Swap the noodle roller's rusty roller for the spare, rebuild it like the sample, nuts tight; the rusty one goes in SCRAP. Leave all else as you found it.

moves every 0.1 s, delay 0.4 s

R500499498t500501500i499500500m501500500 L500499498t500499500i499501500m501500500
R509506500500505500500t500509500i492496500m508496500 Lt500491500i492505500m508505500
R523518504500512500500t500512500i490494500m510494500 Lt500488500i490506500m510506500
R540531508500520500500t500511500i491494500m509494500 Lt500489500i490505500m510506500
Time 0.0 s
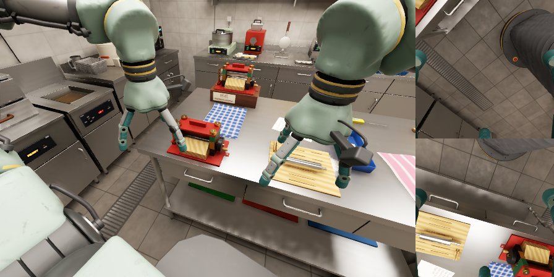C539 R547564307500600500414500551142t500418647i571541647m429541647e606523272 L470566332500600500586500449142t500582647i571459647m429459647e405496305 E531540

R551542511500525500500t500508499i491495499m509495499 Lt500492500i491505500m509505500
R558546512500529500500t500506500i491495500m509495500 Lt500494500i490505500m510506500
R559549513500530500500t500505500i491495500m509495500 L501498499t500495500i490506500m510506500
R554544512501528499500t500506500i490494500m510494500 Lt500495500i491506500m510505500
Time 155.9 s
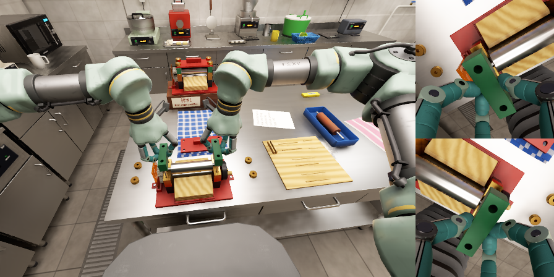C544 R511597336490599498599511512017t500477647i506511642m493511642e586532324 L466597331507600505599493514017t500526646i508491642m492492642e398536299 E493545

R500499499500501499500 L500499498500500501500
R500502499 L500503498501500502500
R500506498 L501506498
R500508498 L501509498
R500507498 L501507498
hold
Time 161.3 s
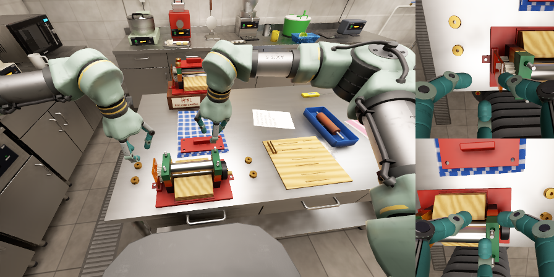C544 R505594353491599511589513456036t500473647i522513647m478513647e578532327 L448594332503600505577494564038t500527646i523487647m477487646e387536291 E493545

R491498523499525502500 L480504501498476500500
R492499523499525502500 L484509501498476500500
R492499524499525501500 L489514501498476500500
R493500524499526501500 L493518500498475500500
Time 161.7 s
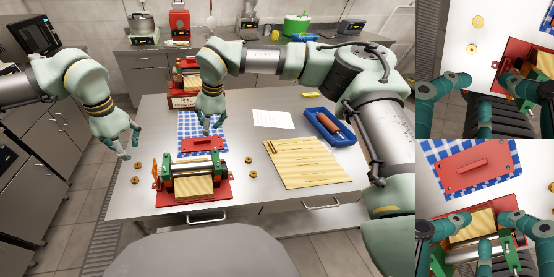C544 R502594361494599512572513432036t500473647i522513647m478513647e572533328 L439594333502600505556495583038t500527646i523487647m477487646e383537286 E493545

R492501524499525501500 L497522499498476500500
R493511523499524501500 L500524499498476501500
R493528521500522501500 L501525499498476501500
R495547516500518501500 L502524499499477501500
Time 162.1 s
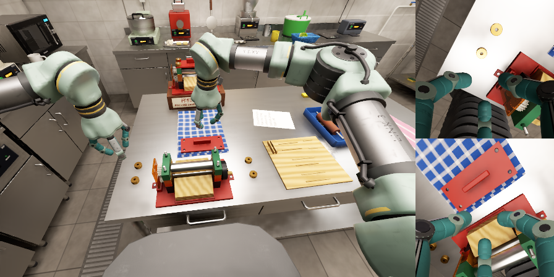C544 R499594369495599512549513414036t500473647i522513647m478513647e565534330 L433597334501600503530497595038t500527646i523487647m477487646e381540284 E493545

R497561509500511501500 L502522499499481500500
R500565504 L501526499500487500500
R501561500 L501536499499493500500
R502547499 L501545499
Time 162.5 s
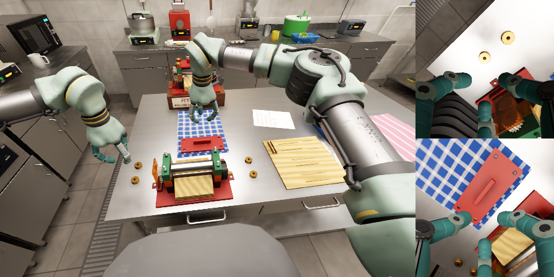C544 R496597377498599512523512403036t500473647i522513647m478513647e556537331 L432605334501600500503500600038t500527646i523487647m477487646e381546285 E493545

R501527498 L501549499
L501541499
L501526498501500500500
R501499498
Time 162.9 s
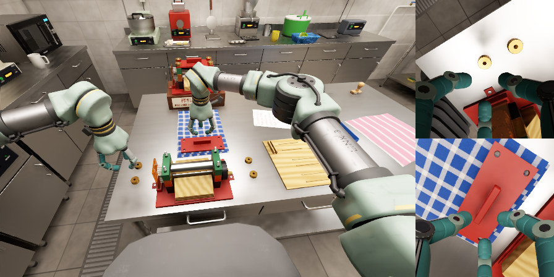C544 R495618380499599511514511402036t500473647i522513647m478513647e553551332 L432614334501600500485501599038t500527646i523487647m477487646e381552285 E493545

hold
hold
hold
hold
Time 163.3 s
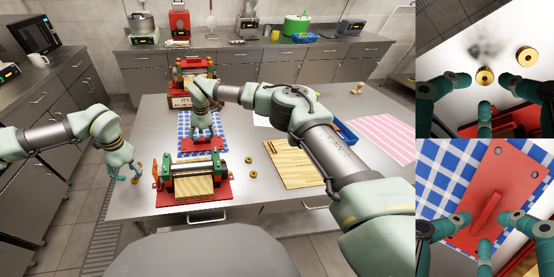C544 R495625380498599512514512402036t500473647i522513647m478513647e553555331 L432629334501600499484501599038t500527646i523487647m477487646e381560285 E493545

hold
R502498498 L502498499
hold
R503498499 L502498500
hold
R502499499
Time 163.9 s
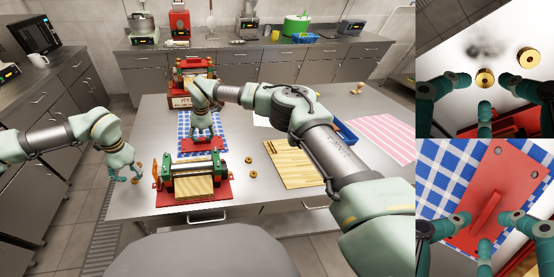C544 R495625380498599512514512402036t500473647i522513647m478513647e553555332 L432630334501600500484501599038t500527646i523487647m477487646e381561285 E493545

hold
hold
R501509498
R501518499
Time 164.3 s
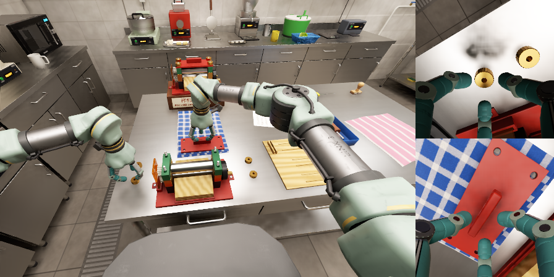C544 R495625380498599512514512402036t500473647i522513647m478513647e553555332 L432630334501600500484501599038t500527646i523487647m477487646e381561286 E493545

R501524499
R501521499
R501513499
hold
hold
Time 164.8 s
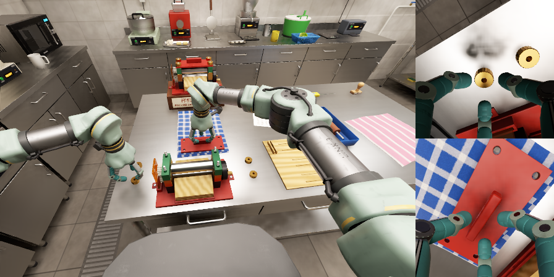C544 R495629380498599512514512402036t500473647i522513647m478513647e553557332 L432630334501600500484500599038t500527646i523487647m477487646e381561286 E493545

hold
Rt500505500i496498500m504498500
Rt500513500i489494500m510494500
Rt500513500m510494500
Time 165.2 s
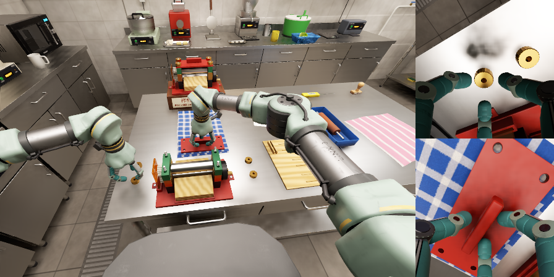C544 R495634380498599512514512402036t500473647i522513647m478513647e552561331 L432630334501600500484501599038t500527646i523487647m477487646e381561286 E493545

Rt500503499i497498499m503498499
Rt500507496i492495495m509495495
Rt500513492i485490490m515490490
R501496498t500518490i481488487m519488487
R501480498i486489490m513489490
